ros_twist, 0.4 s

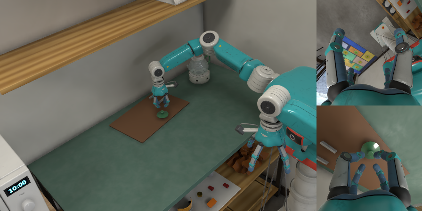R 316 -694 86, -2 -1 -100, 96 27 -2, 32, tips 0 -23 123, 22 0 123, 0 22 123, -22 0 123. L 414 71 343, 0 0 -100, 0 -100 0, 126, tips 0 73 123, 73 0 123, 0 -73 123, -73 0 123. Base. Camera 1034 529 1109, -40 -70 -59, -82 56 -12

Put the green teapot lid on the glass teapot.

right_twist: {linear: {x: 0.010, y: 0.005, z: -0.008}, angular: {x: 0.00, y: 0.00, z: 0.00}}
right_gripper: {position: 0.032}
right_thumb: {thumb_x: 0.000, thumb_y: 0.000, thumb_z: 0.000}
right_index: {index_x: 0.000, index_y: 0.000, index_z: 0.000}
right_middle: {middle_x: 0.000, middle_y: 0.000, middle_z: 0.000}
right_ring: {ring_x: 0.000, ring_y: 0.000, ring_z: 0.000}
left_twist: {linear: {x: 0.000, y: 0.000, z: 0.000}, angular: {x: 0.00, y: 0.00, z: 0.00}}
left_gripper: {position: 0.126}
left_thumb: {thumb_x: 0.000, thumb_y: 0.000, thumb_z: 0.000}
left_index: {index_x: 0.000, index_y: 0.000, index_z: 0.000}
left_middle: {middle_x: 0.000, middle_y: 0.000, middle_z: 0.000}
left_ring: {ring_x: 0.000, ring_y: 0.000, ring_z: 0.000}
cmd_vel: {linear: {x: 0.000, y: 0.000}, angular: {z: 0.000}}
